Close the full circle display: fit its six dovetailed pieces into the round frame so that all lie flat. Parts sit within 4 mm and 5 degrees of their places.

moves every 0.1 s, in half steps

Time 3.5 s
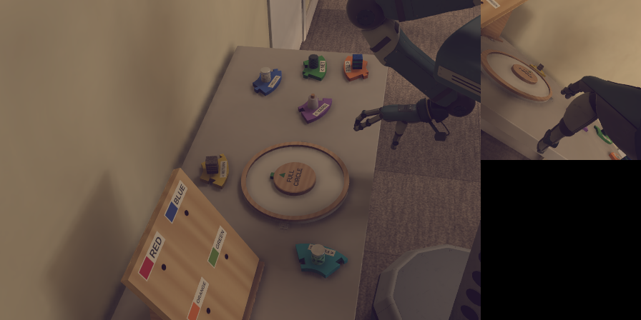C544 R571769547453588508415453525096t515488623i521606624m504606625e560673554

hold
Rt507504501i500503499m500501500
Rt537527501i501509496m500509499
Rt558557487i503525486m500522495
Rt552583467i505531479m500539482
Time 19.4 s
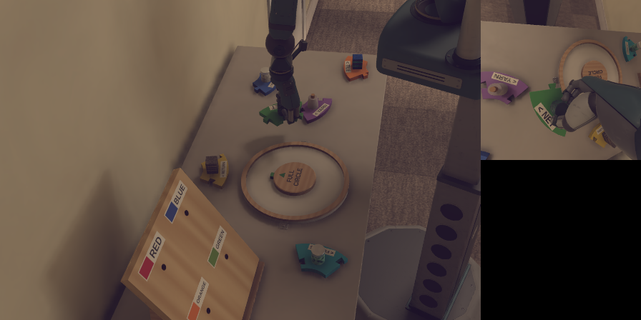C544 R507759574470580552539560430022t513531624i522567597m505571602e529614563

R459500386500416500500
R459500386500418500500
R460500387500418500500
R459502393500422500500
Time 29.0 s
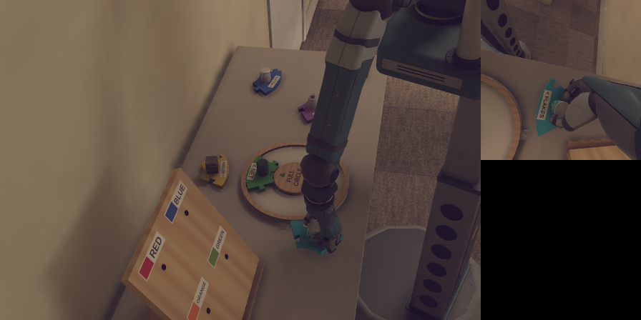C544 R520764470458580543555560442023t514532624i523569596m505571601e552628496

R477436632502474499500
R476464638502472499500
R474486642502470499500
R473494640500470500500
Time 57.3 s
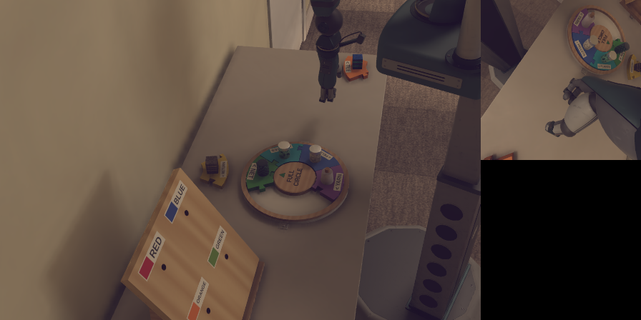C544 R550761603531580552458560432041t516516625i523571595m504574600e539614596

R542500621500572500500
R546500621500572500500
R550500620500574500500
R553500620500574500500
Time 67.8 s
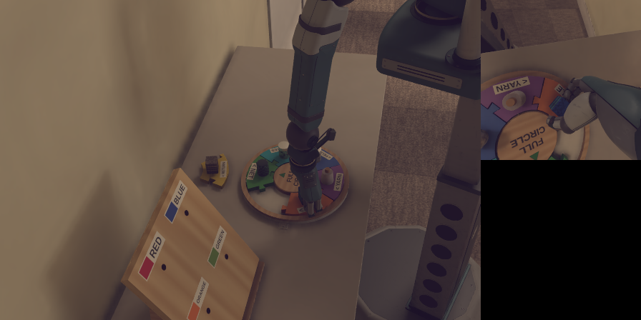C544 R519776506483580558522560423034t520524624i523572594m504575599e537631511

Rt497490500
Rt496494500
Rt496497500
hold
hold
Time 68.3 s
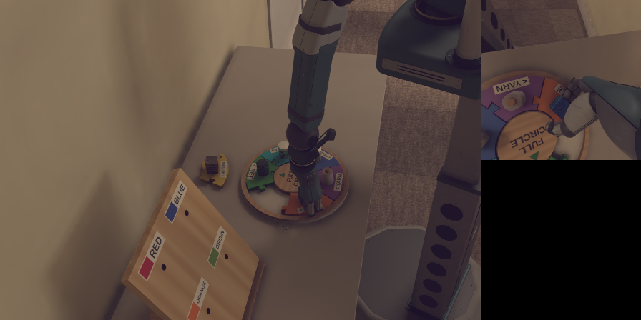C544 R519776506483580558522560423043t516516624i523573594m504576599e537631511

R502498499
R500494497
R502476496
R500456497500502500500
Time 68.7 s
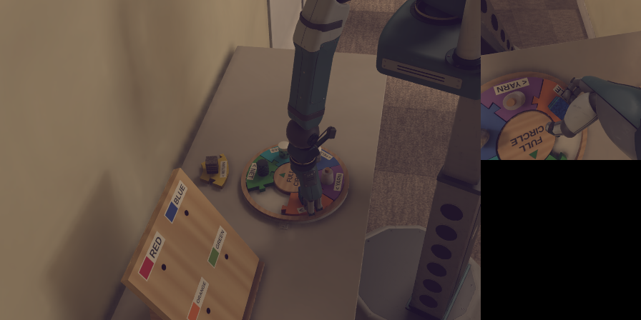C544 R519772506483580558522560423043t515516624i523573594m504576599e538630511

R491440502500510500500
R476436511500520500500
R452454523502536499500
R429476536502554499500
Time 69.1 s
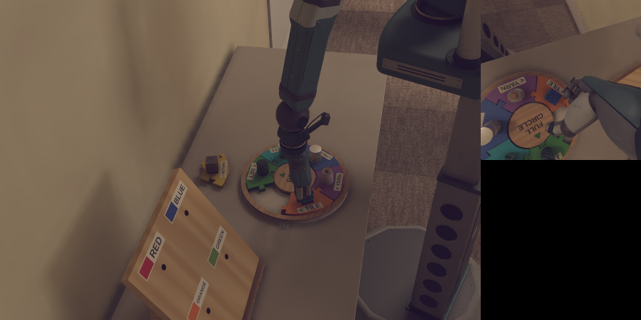C544 R513762509494580560508560420043t515516624i523573594m504576599e538620516

R405492547500574500500
R391498555500586500500
R386500561500592500500
R383500564500594500500
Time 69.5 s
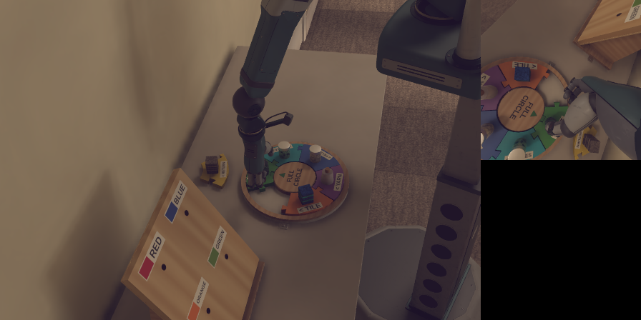C544 R492761520530580553461560431043t515516624i523573594m504576599e529626529

R384500565500594500500
R385500567500594500500
R388500564500592503500
R394502562500586503500
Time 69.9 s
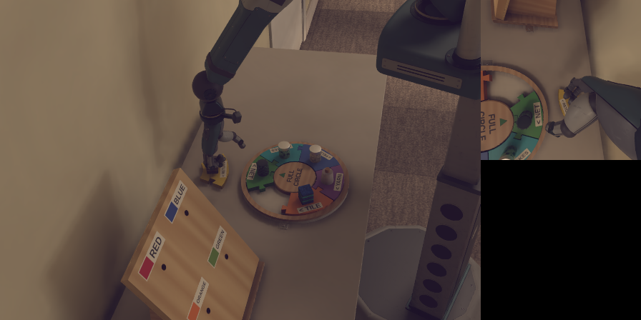C544 R470761532556580523427561469043t515516624i523573594m504576599e522637542

R411502555500574503500
R430502543500560500500
R455506527500540500500
R475510514501522502500
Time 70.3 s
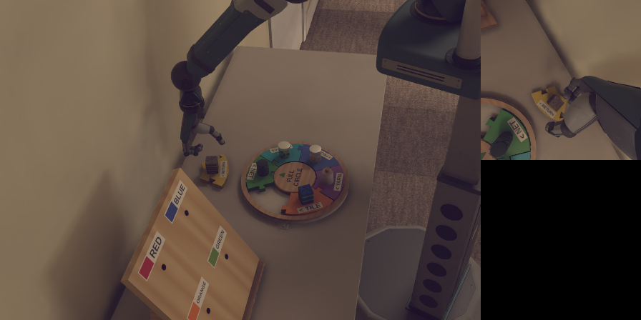C544 R458762539561579501421561499043t515516624i523573594m504576599e519649550

R491514504500508503500
R496514501
R500510500
R500504500
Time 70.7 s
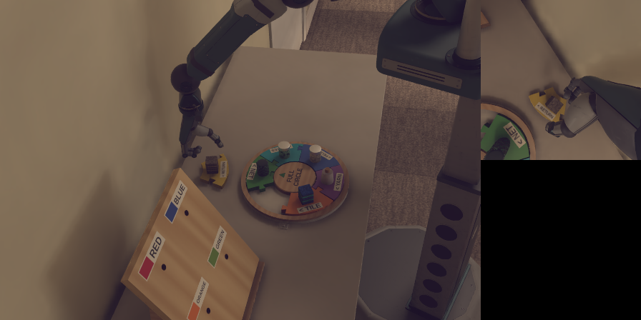C544 R457764539560580500420560500043t515516624i523573594m504576599e519653550

hold
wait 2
R500502500
R500506500
R500518500
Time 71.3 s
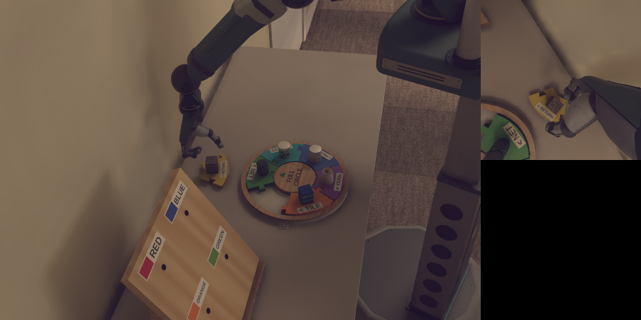C544 R457765539560580500420560500043t515516624i523573594m504576599e519653550

R500530500
R500540500
R500544500
R504542499
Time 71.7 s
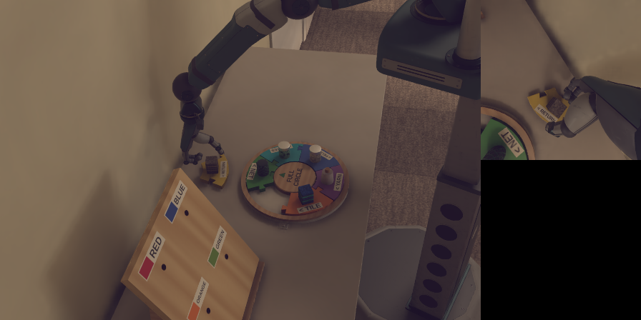C544 R456772539560580500420560500043t515516624i523573594m504576599e520661550

R507536500
R506524501
R506514501
hold
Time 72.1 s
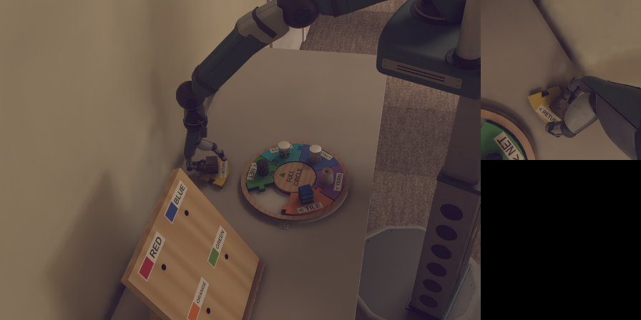C544 R458778539560580500420560500043t515516624i523573594m504576599e520666550

hold
hold
Rt498508501
Rt498512499
R500500500t499515498
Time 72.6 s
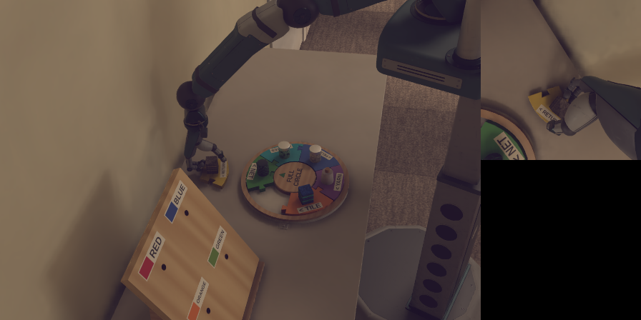C544 R458778539560580500420560500037t514522625i523573594m504576599e520666550

Rt501515497
Rt502514497
Rt502513497
Rt502513496
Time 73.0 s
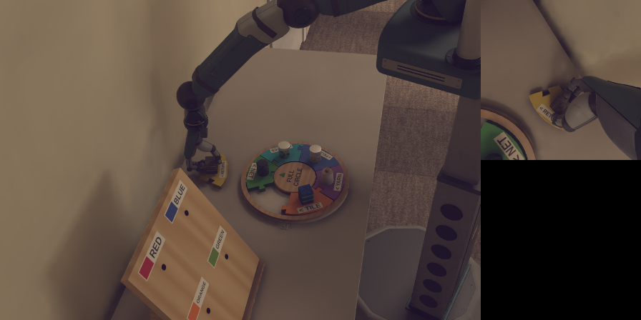C544 R458778539560580500420560500024t515535622i523573594m504576599e520666550

Rt502513496i500499500
Rt502513496m500499500
hold
Rt501513495
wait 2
R503492500500504500500
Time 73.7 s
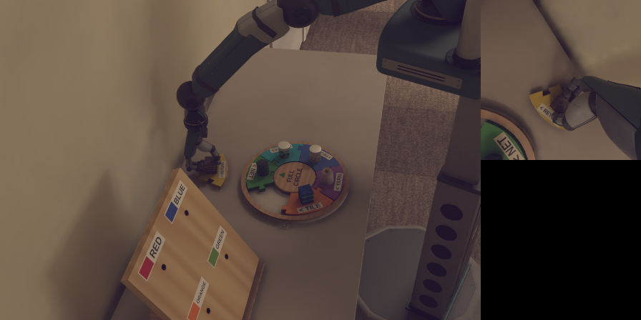C544 R458778539560580500420560500023t515537622i523574594m504577599e520666550

R506480498500508500500
R511454492500522500500
R519428486500536500500
R532410479500558500500
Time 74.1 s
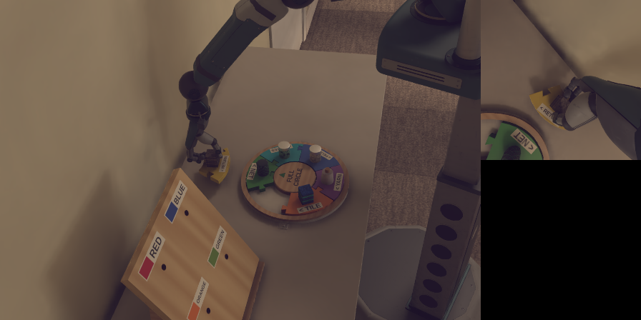C544 R461767537559580488421560515023t515538622i523574594m504578599e519653549

R544410472500574500500
R553428467499586498500
R557454467500590497500
R558478464500594497500
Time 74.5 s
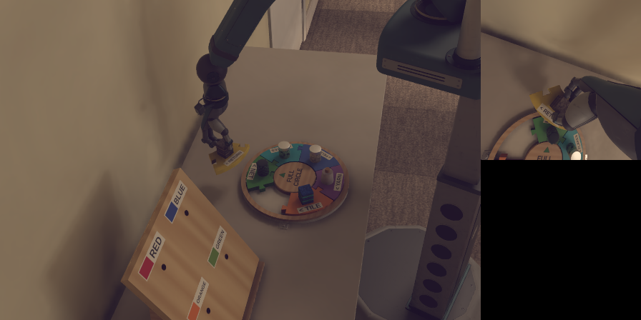C544 R471755529542580457444560557023t515538622i523574594m504578599e523629547

R557492462499594498500
R560498460500594500500
R563500460500594500500
R561500459499594498500
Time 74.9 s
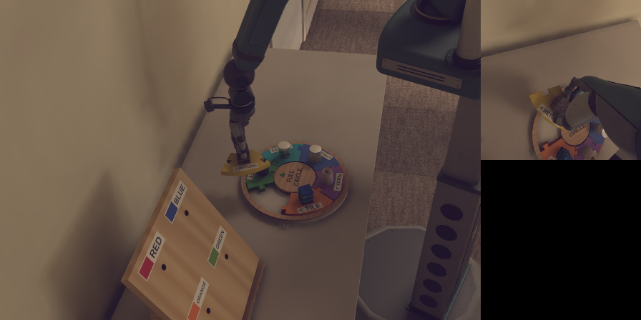C544 R482754520506580440491560579023t515538622i523574594m504578599e528620541

R560500457500594497500
R559506455499592498500
R556514458500588500500
R546530465500574500500
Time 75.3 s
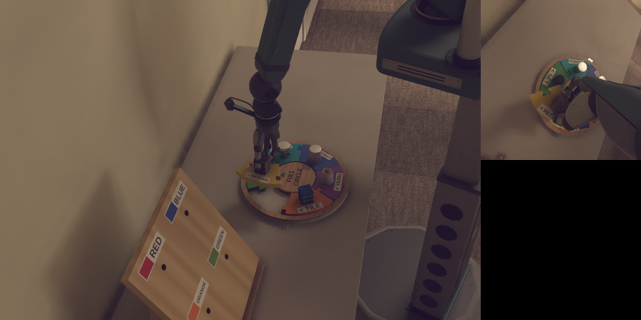C544 R492756511469580448540561569023t515538622i523574594m504578599e533616531

R536546471500560500500
R524554482502538499500
R513550490502522499500
R505534496500510500500
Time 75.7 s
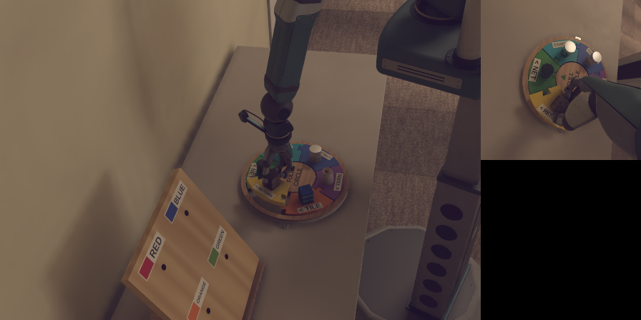C544 R496766508458580457556560557023t515538622i523574594m504578599e532623525

R503518500
R501506502
hold
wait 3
R500500500
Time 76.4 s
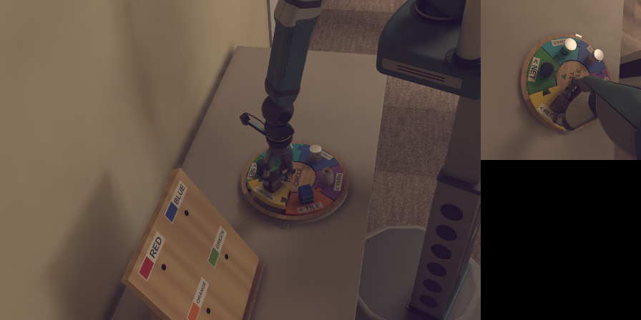C544 R496768508458580457556560557023t515538622i523574594m504578599e531626524

R499504498500498500500
R499508498
R499512498500498500500
R500516500
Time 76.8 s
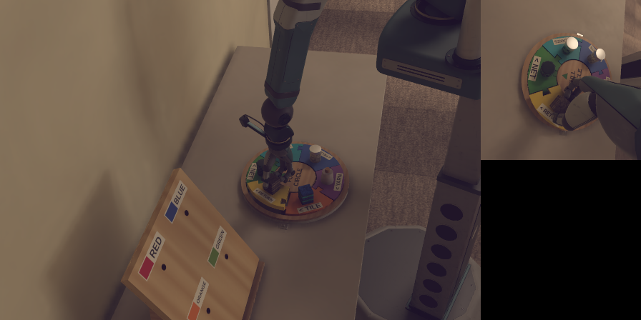C544 R495769508458580457555560557023t515538622i523574594m504578599e531627524

R500518500
R500518500
R500516500
R501516502
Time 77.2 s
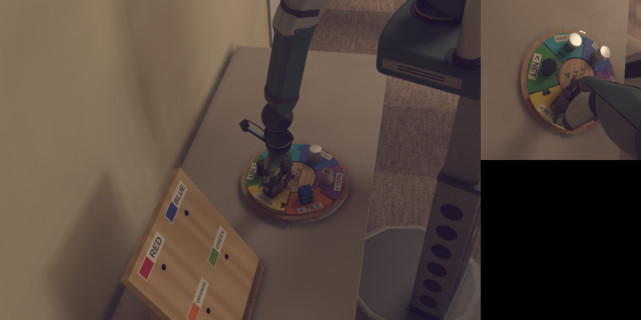C544 R495773507458580457555560557023t515538622i523574594m504578599e530630523

R501516502
R500510503
R501506502500498500500
hold
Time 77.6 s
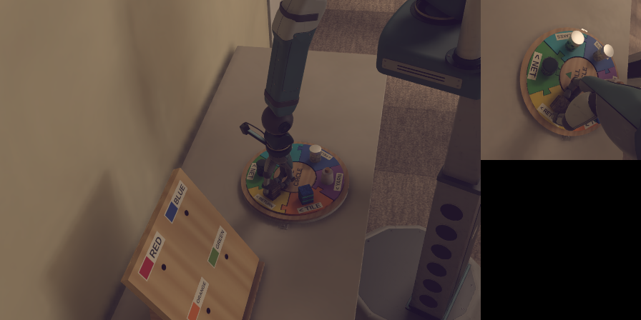C544 R495775508458580456555560558023t515538622i523574594m504577599e529632523

R501502502
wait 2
Rt504490501i500499500m500499500
Rt505489501
Rt506487502
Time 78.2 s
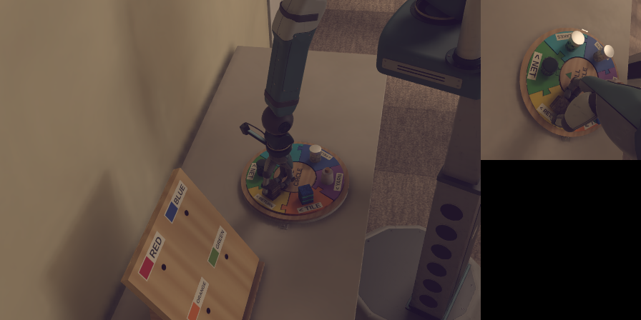C544 R495775508459580456555560558026t517534622i523573594m504577599e529633523

Rt501488501i500501500m500501500
Rt497493500
Rt496496500
Rt496497500
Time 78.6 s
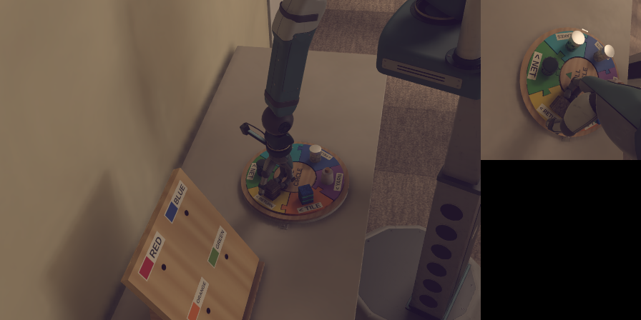C544 R495776508458580456555560558039t518521623i523574594m504577599e529633523

Rt498497501
hold
Rt499498501
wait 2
R501500502
R502496503
R504480505
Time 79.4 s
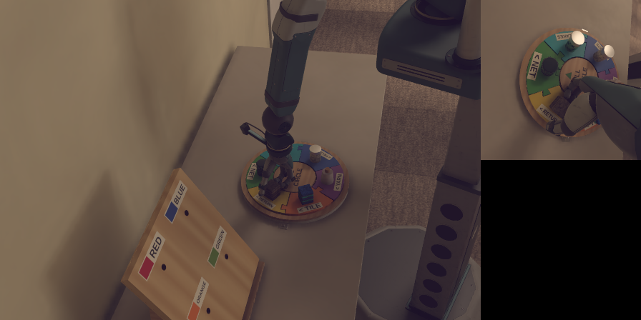C544 R495776508459580456555560558043t515518625i523574594m504577599e529632524

R505460504
R505434504
R511414504
R527402512
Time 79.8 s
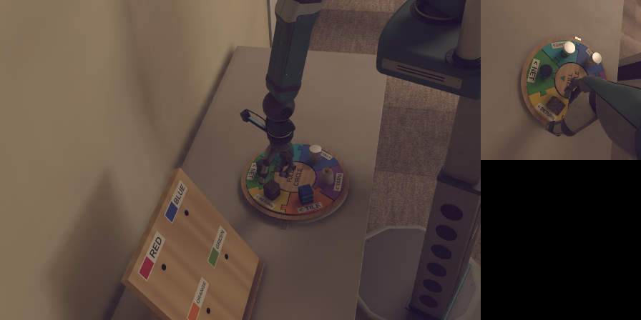C544 R497763509458580456555560558043t515518625i523574594m504577599e533621525

R543402520
R554414525
R555432526
R539460518
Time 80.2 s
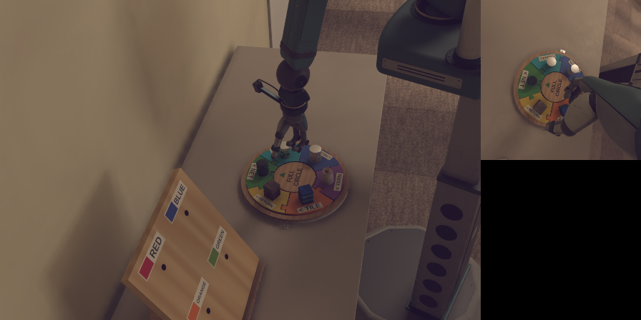C544 R507746514458580456555561558043t515518625i523574594m504577599e542603529

R521482512
R508496504
R503498500
hold
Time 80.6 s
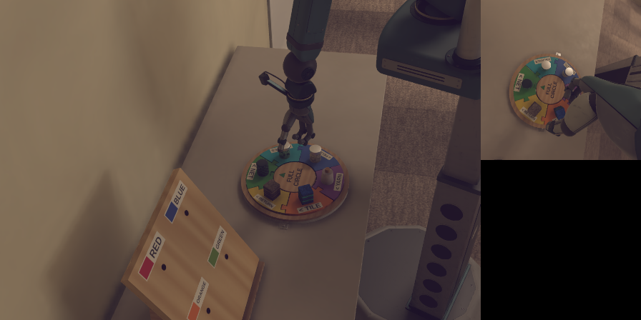C544 R510743515458580456555560558043t515518625i523574594m504577599e544600530

hold
hold
hold
hold
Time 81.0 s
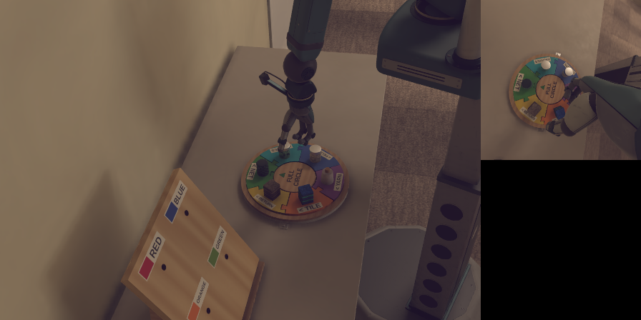C544 R510743515458580456555560558043t515518625i523574594m504577599e544600530

hold
hold
hold
hold
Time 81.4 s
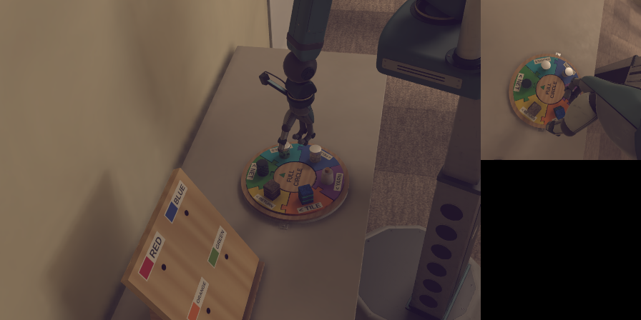C544 R510743515458580456555560558043t515518625i523574594m504577599e544600530

done
